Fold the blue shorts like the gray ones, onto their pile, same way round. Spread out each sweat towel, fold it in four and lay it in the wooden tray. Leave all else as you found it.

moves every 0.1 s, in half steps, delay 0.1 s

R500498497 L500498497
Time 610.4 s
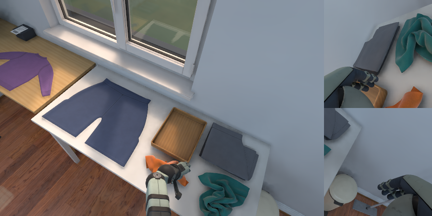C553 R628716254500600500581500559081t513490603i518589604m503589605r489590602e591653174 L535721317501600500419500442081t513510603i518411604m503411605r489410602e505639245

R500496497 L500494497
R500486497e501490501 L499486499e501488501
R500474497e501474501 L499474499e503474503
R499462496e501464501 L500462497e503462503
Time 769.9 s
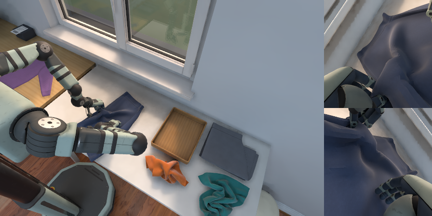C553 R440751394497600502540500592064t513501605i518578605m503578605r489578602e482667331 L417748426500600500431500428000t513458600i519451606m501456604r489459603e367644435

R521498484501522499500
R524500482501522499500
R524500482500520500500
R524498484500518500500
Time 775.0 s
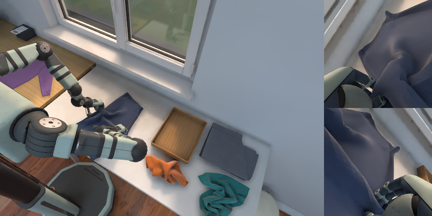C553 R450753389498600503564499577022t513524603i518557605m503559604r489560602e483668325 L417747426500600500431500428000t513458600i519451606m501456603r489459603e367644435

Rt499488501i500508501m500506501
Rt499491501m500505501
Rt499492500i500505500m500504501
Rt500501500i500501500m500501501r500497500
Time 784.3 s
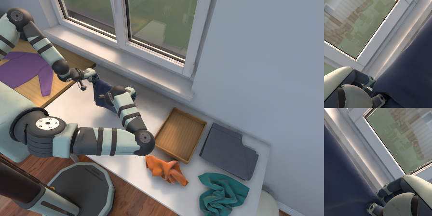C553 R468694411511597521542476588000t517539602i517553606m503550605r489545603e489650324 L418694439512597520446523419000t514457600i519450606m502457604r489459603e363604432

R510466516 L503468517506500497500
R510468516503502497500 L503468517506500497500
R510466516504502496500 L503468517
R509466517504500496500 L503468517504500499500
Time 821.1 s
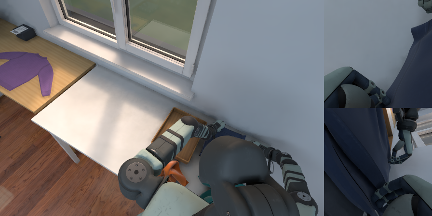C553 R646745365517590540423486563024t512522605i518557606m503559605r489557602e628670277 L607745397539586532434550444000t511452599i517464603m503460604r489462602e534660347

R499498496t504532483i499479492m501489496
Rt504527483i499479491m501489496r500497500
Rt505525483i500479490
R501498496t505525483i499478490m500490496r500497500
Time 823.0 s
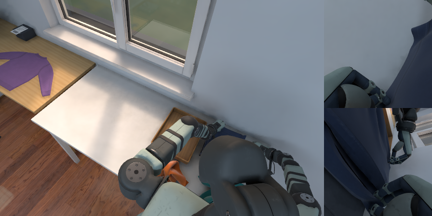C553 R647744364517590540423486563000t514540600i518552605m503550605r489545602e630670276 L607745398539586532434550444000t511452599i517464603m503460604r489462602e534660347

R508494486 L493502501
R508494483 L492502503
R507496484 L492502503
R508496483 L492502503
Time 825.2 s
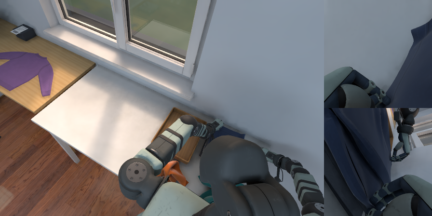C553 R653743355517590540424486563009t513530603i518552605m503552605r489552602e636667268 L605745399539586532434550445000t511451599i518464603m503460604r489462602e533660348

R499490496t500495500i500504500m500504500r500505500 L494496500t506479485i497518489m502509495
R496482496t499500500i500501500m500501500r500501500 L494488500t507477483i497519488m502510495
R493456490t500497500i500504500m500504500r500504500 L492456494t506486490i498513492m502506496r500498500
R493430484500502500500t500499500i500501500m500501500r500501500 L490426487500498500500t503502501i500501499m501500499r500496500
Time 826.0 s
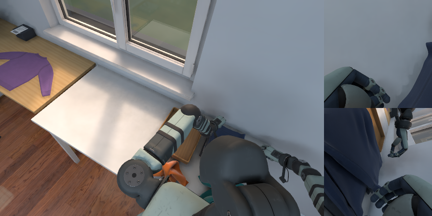C553 R652731351517591538430484569025t513521604i518558605m503558605r489559602e643658257 L603732395536588532436548440000t512452598i518460603m503459603r489455602e532643350

R487484490499532513500t500496500i500504500m500504500r500504500 L483480466492480506500t501520506i500490502m500491502r500495500
R486486489500530511500t500499500i500501500m500501500r500501500 L482482462492480506500t501517506i500493502m500495502r500499500
R484488487500530511500t500496500i500504500m500504500r500504500 L482486459494480506500t501520506i501490502m500491502r500497500
R487492487499530513500t500499500i500501500m500501500r500501500 L482490459494480506500t501518506i500492502m500494502r500501500
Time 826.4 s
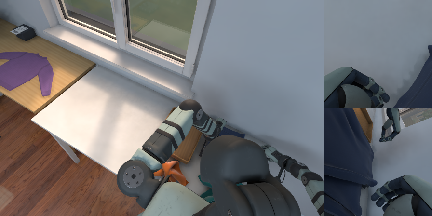C553 R650728349517593533449480583031t512518604i518561605m503561605r489562602e646657250 L600728388527591531444542428000t512452598i518459603m503458603r489451602e532637350

R489494489499530513500t500496500i500504500m500504500r500504500 L482492459493480504500t501521507i501489503m500490502r500497500
R487496490497530511500t500499500i500501500m500501500r501500500 L482494462492480506500t501518507i500491503m500493502r501500500
R486496489499530510500t500496500i500504500m500504500r500504500 L482496462492480506500t501522507i501488503m500490502r500496500
R484496490499530510500t500499500i500501500m500501500r500501500 L483498463492480506500t501519507i501491503m500493503r500501500
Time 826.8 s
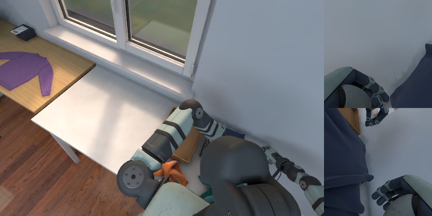C553 R648727346515595528471477593036t512515604i518564605m503564605r489564602e647657245 L596727380519593530454536419000t512452597i518459602m503457602r490449602e532637349

R484498490497530508500t500495500i500504500m500504500r500504500 L483498460490480504500t501523507i501487503m500490503r500497500
R484500490496530510500t500499500i500501500m500501500r500501500e499510499 L483498460489478503500t501520507i500490503m500493503r500501500
R483500492496532510500t500496500i500503500m500503500r500504500 L482500462489478503500t501523507i500487503m500489503r500496500
R482502493497530508500t500499500i500501500m500501500r500501500 L483502463490478504500t501520508i500490504m500493503r500501500
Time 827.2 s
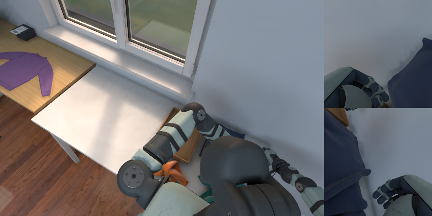C553 R646727344514596523495478597042t512512605i518567606m503567605r489567602e647658243 L593726371512596525466528410000t512453597i518459601m503456602r490448602e535639347

R480502494497530508500t500497500i500502500m500502500r500502500 L484504462490478504500t501524508i500486504m500489503r500497500
R480504492497530508500t500499500m500501500 L483504460489478503500t501520508i500489504m500493503r500501500e527500473
R480504492497530508500t501498500i500502500m500501500r500501500 L483504460489480503500t501524508i501486504m500490503r500497500e528490469
R480506492497530508500m500501500r500501500 L483504460490480504500t501520508i500489504m500494503r500501500e525490469
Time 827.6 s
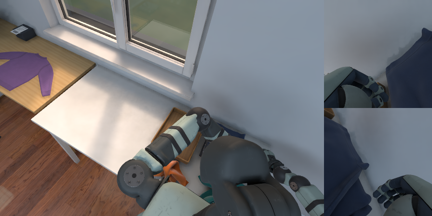C553 R642728342512598518519480596046t512510605i518568606m503569605r489569602e647659244 L589727363506598518480519404000t512453597i518459601m503454603r490446602e540640343

R483506494497528508500 L486506463490480504500t501524508i501486504m500490503r500498500e523496472
R483506497497526508500t500499500r500501500 L487508467490482504500t501520507i500489504m500496502r500502500e520498475
R486506497497520506500 L489508475492486503500t501523507i501486504m500492502r500498500e516496479
R489504497499514504500 L490504482494490500500t501514502i499490501m500494500r500495500e511494483
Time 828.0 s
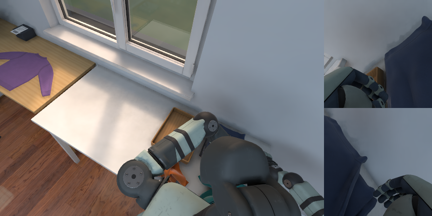C553 R639729340508599514540484590048t513509605i518570605m503569605r489570602e646661247 L586729355501599511494511401005t511466603i518451604m503447605r490446602e545638337

L493502490t500512500i500490500m500490500r500491500e507498490
Lt500512500i499489500m500489500r500489500e503502497
Lt500512500i500488500m500488500r500488500
hold
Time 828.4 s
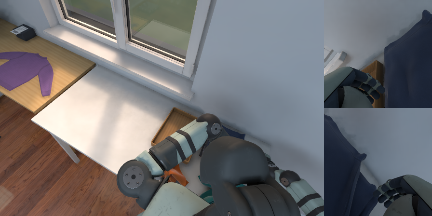C553 R638730340507599513546486588048t513509605i518570605m503569605r489570602e645662249 L585730352500600509498509400031t512482605i518439605m503438605r490438602e546637334

hold
hold
hold
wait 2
B496499500
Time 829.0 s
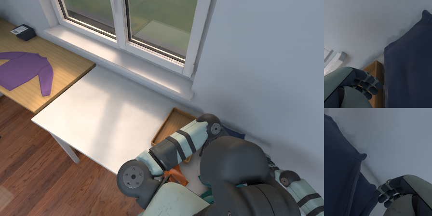C553 R638730340507599512546486588048t513509605i518570605m503569605r489570602e645662249 L585730353500600509498509400048t512491605i518430605m503430605r490430602e546637334

B485497501
B470495502
B457492503
B449490504
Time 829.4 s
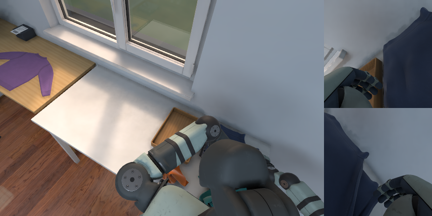C553 R635731336506599512546487588048t513509605i518570605m503569605r489570602e643661243 L583731348500600508499508400048t512491605i518430605m503430605r490430602e543637329

B446490504
R499502501 B450491503
B459493503
B473495502
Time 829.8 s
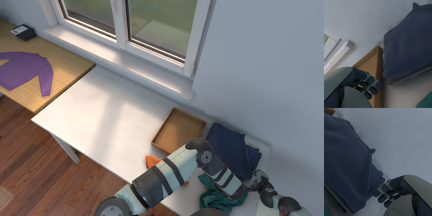C553 R624730314507599513545485588048t513509605i518570605m503569605r489570602e634662224 L572729326500600509499509400048t512491605i518430605m503430605r490430602e534637308

B488498501
hold
hold
hold
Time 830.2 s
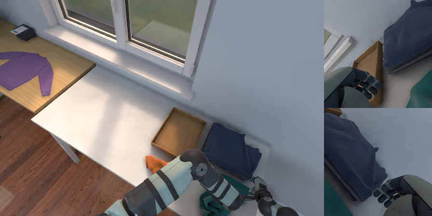C553 R621730309507599513544486588048t513509605i518570605m503569605r489570602e630662218 L569730320500600509500509400048t512491605i518430605m503430605r490430602e530637302

hold
hold
hold
hold
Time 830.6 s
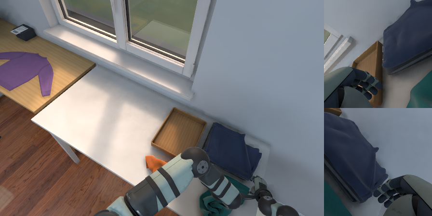C553 R621730309507599513544486588048t513509605i518570605m503569605r489570602e631662218 L569730320500600509500509400048t512491605i518430605m503430605r490430602e530637302

hold
hold
R499502499499500501500 L503502500i500501500m500501500r500501500
R499506499496502501500t500501500i500499500m500499500r500499500 L510508501497502500500t501498500m500502500r500502500
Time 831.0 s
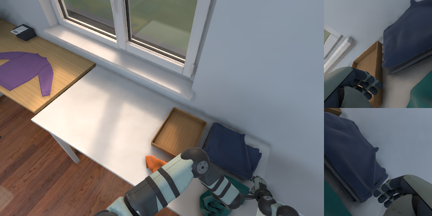C553 R621730309507599512544486588048t513509605i518570605m503569605r489570602e631662218 L569730321500600509500509400048t512491605i518430605m503430605r490430602e530637302

R500514500494504503500 L518516504494502500500t501495500i500502500m500501500
R501520504493504504500t500502500m500498500r500498500 L523520508494502500500t501489499i500505500m500502500r500503500
R501526504492504506500t500504500i500498500 L525526508494502500500t500498500i500503500m500503500
R500528503490504504500t500509499i500495499m500497499r500498500 L524528507494502500500t500493499i500505500m500504500r500504500
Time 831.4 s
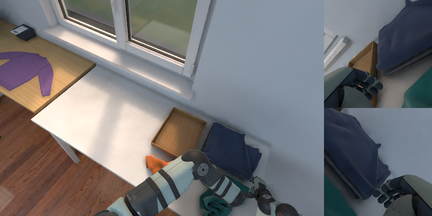C553 R622734309504600508547490588047t513510605i518569605m503569605r489569602e630662220 L573733322500600506499506400042t513486605i518432605m503431605r490432602e531640301

R494528503490504504500t500501500i500499500m500499500 L518532504493502501500t499502500i500501500m500501500r500501500
R493530504490506504500i500499500 L513534501494502503500t499500500i500501500m500501500r500502500
R493532504i500501500 L504536499t500503500m500501500
R494534503 L500538497e507546487
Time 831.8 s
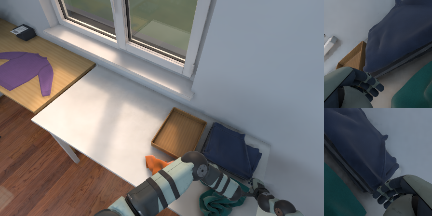C553 R623741309499600502548499588041t513513604i518567605m503567605r489568602e628664223 L578740323502600500496500400036t513484604i518436605m503434605r490434602e531645302

R493532501496504496500 L499536496e507554487
R493530501 L499534496
R492524503 L497528494
R492516503 L497520494503498506500
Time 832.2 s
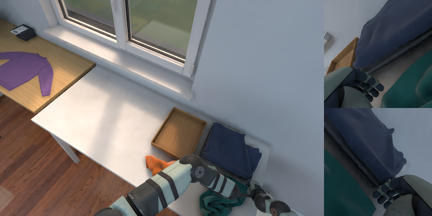C553 R623748309498600501549500587043t513512605i518567605m503567605r489567602e627668225 L578748324502600499496499400037t513485604i518436605m503435605r490435602e531652302

R492506503 L499510496
hold
hold
hold
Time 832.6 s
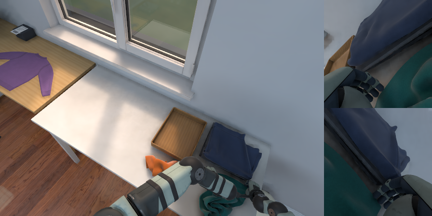C553 R623751309498600501549500587043t513512605i518567605m503567605r489567602e626669225 L578751323503600498495498400037t513485604i518436605m503435605r490435602e531655301

R493502504 L497504497
R493506504 L499510496e510528482
R493510501 L499512496e508534483
R492508503 L497512494e504526484
Re492512511 Le508522480
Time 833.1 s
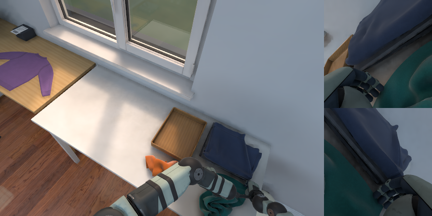C553 R623753309498600501548500587043t513512605i518567605m503567605r489567602e626670226 L578752323503600498495498400037t513485604i518436605m503435605r490435602e530657302

R493504501
Rt500501500 Lm500501500
Ri500501501
Rt500502500i500499501m500499500r500498500 L497504497t500499501i500502500m500502500r500502500
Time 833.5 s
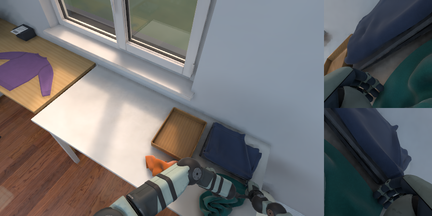C553 R623753310499600502549499587043t513511604i518566605m503566605r489567602e626671225 L578753323503600498496498400037t513486604i518436605m503436605r490435602e530658302

R493504501496504499500t500506500i500497500r500495500 L497504497501498507500t500495500i500503500r500505500
R494506503493504499500t501519497i500490498m500495499r500494500 L497506500499498507500t501483497i500510498m500505499r500506500
R494506503492504500500t503534490i499482496m500490498r500495500 L497506500496498507500t503468489i499518495m501510497r500506500
R494506503492502500500t505543480i499475492m500485496r500495500 L497506500494498506500t504461482i499524492m501513496r500505500
R494504503494502500500t504532483i499479493m500486497r500494500 L497504500497498506500t503473486m500511497r500505500
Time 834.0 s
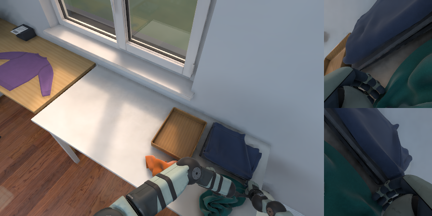C553 R623753310498600500549501587021t513526602i517558604m503562604r489562602e625671227 L578753324502600495496495400016t514472602i518445604m503441604r490441602e529658303

Rt502515493i500486496r500493500 Lt502486494i500512497r500505500
R496502499t501511496i500488497m501493499r500494500 L497500497t501489496i500510498m500503501r500505500
R497502500t501509497i501489498m501494500r500495500 L497502500t501491497m500502501r500505500
R496504501t501507498i500490498r500496500 Lt500492498i500509498m500502501r500505500
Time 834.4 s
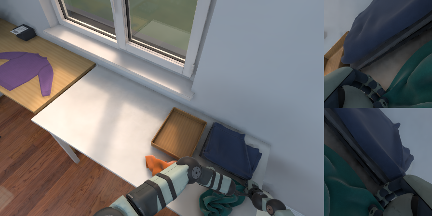C553 R623753311497600499549503587002t514538599i517552604m503554603r489554602e625671228 L578753324501600493496493400001t514463600i517449604m503450602r490447602e529658303

R496504501t501508497i500489497m500494499r500496500 Lt500495498i500508498r500504500
R496504501m500494499r500496500 L497504500t500495499r500503500
R497506503t501511496i500488496m500493498 L496504501t500492497i500509497m500503499r500502500
Rt502518491i500485494m500491497 Lt501486494i500513496m500505499
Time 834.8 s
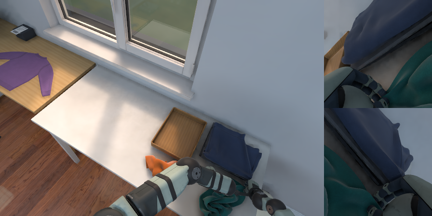C553 R623753311498600499549502587002t514537600i517551604m503552604r489550602e625671228 L578753324501600493496493400001t514464601i517450604m503450603r490452603e529658303

Ri500484494r500498500 L497504500t501485493
Rt501517492i499485494 L497504500r500501500
Rt503526484i498479490m501489495 Lt502474485i498519491m501508497r500502500
R496506501t503529481i498477489m501488495r500499500 Lt504469479i498523488m501510495
Rt504529480i498476488m501487494r500498500 Lt504468479r500502500
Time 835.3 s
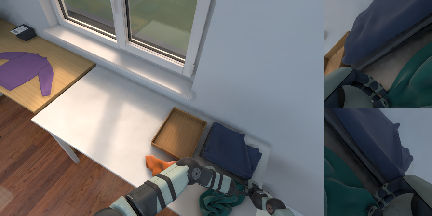C553 R624753311498600498550502587000t515538601i518550605m503551605r489547602e624671229 L578753325501600493496493400000t515464601i519451605m504453604r490454603e529658302

Rt504529480 Lt504468478i498524487
Rt504530480i498475488 Li498525487
Rm501486494 Lm500510496r500502500
Li498526487
Rt504531479i498474487r500498500 Lt504468478
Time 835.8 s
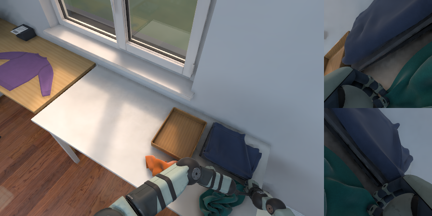C553 R624753311498600499549502587000t515538601i518550605m504551605r489545603e624671229 L578753325501600493497493400000t515463601i518450605m503455604r490456603e529658302

Rm499485493
Lt504467477i497527486m502509495r500501500
R496506499 L499504499
R497496497i499473486 L497492497503504503500
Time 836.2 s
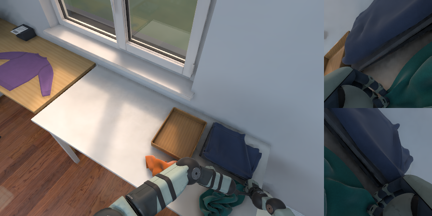C553 R623753312498600499549502587000t515538601i517550606m502549605r489544603e624671229 L578753325501600493496493400000t515463602i519450605m503456604r490457603e529658303

R497480497499500499500t504532478r500499500 L497478497507508501500m501510495
R497460494501498496500 L497458497511512500500
R496438490506496494500m503487494 L496438496513516499500
R494426486507496493500i499472486 L493426496514520497500r500501500
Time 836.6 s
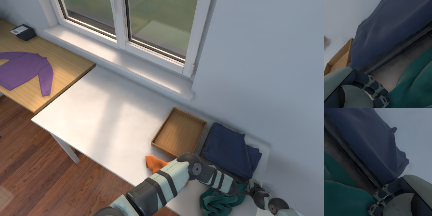C553 R623747311499600500548501588000t515539601i517551606m501548605r489543603e626668227 L578747325500600498490498401000t516462602i519450606m507456604r490458603e529654304

R493422484510498493500m503486493e518472467 L492422497514520497500
R494420483510500493500r500499500e517474466 L493420499514520497500
R493420482511500492500i498471485e517474463 L494420500513520496500
R493420482513498493500 L494420500514522494500
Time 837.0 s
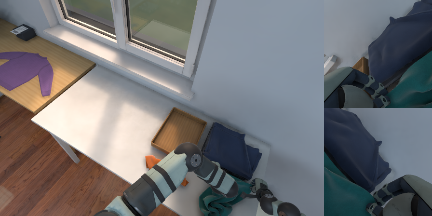C553 R623730308504600508546491588000t518539601i519552606m507549606r489542603e630662220 L577730325503600508474509404000t517462602i520450606m507456604r490459603e526640307

R491422480513498493500 L493422501514520494500
R490420482511498492500 L493422499513518496500
R493418484511500492500 L493420499513518496500e470446507
R493418487511500494500 L496418499511514494500
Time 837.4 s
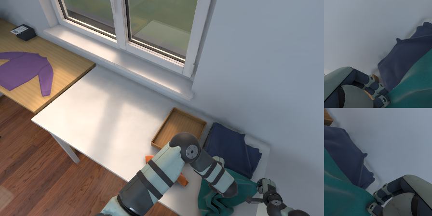C553 R622713304510598517544480587000t518539601i519552606m507549606r489542603e633655212 L577713325509598517461519410000t517462602i519450606m507456604r490459603e521626309

R493420487510500496500m497485492 L496420499510508496500
R493420487508500494500e503474489 L496420499510506496500e482438476
R494420489508500494500 L494420497511506497500e482436470
R494418489508500494500 L494420494511506497500e476442476
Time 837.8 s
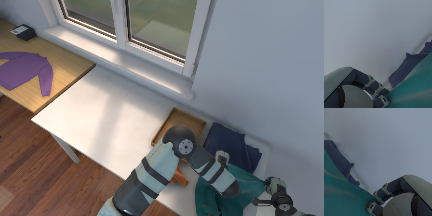C553 R621696301514596524543472586000t518539601i519552606m508549606r489542603e634648208 L576696325514596524456528415000t517462602i519450606m507456604r490459603e516613307

R493416490508500494500 L494418494510506496500i496528485e470450484
R492418492508500494500 L494420497510506496500
R493418493510500493500 L493418499510506496500e467452476
R493426493508500494500 L494426497510506496500e470450467
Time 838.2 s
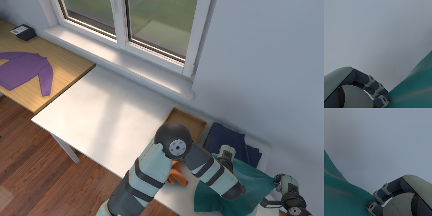C553 R621678300518593531542464583000t518540601i519552607m508549606r489542603e634641206 L576679325518593531453536419000t517462602i519450606m507456604r490459603e510601302

R496434493507500496500 L496432496508506497500e472458472
R494446494506500497500e496466496 L496446496507504499500e476474484
R494460497506500497500t501531478e494466494 L497462497504502499500
R496476501e496478496 L497478500t502467477
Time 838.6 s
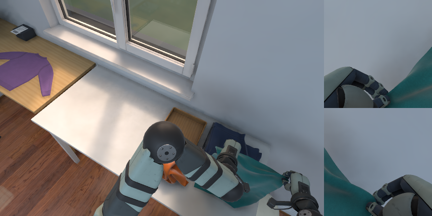C553 R620666298520591536541459581000t518540601i519552607m508549606r489542603e633634205 L576665324520591536450541424000t517462602i519450606m507456604r490459603e503592296

R497492500 L497492500501502499500
hold
Li496529485
L496498499t502467476
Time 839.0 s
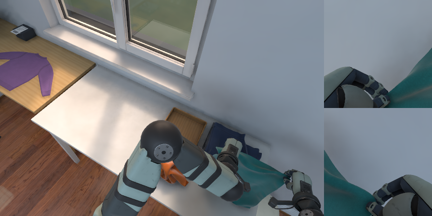C553 R620664299521591537541458581000t518540601i519552607m508549606r489542603e633631204 L576664324521591536450542424000t517462602i519449606m507455604r490459603e502591296

R496494499 L496494499
R496480499e500484503 L496480499e503484500
R497462500e500466503 L496464499m497511494e504466501
R496452499e500454503 L496452499e503456503
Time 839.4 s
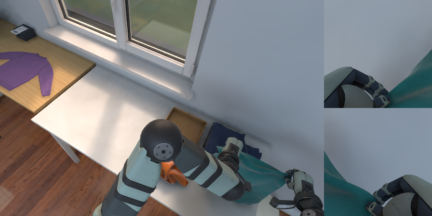C553 R620661299521591537541458581000t518540601i519552607m508549606r489542603e633630204 L576661324521591537450542424000t517462602i519449606m507456604r490459603e502590296

R496452499e500454503 L496452499e501456501
R496454499e500458503 L497454500e501458501
R496466499e500468503 L497468500e506468503
Le506486503
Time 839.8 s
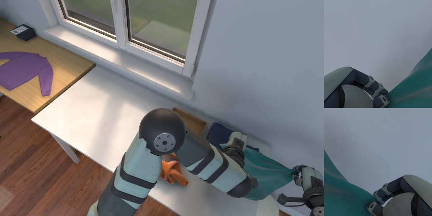C553 R620651299521591537541458581000t518540601i519552607m508549606r489542603e633620204 L576651324521591537450542424000t517462602i519449606m507456604r490459603e502580296

hold
hold
hold
hold
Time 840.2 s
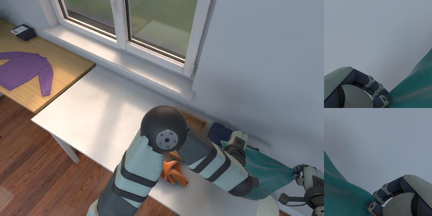C553 R620651299521591537541458581000t518540601i519552607m508549606r489542603e633618204 L576651324521591536450542424000t517462602i519449606m507456604r490459603e502578296

hold
hold
R497498500
hold
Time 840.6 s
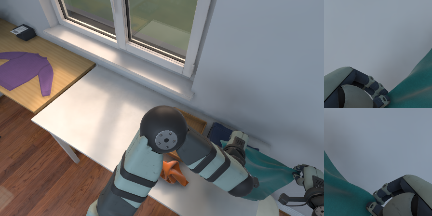C553 R620650298521591537541458581000t518540601i519552607m508549606r489542603e633618204 L576650324521591537450542424000t517462602i519449606m507456604r490459603e502577296

L496498499
hold
hold
hold
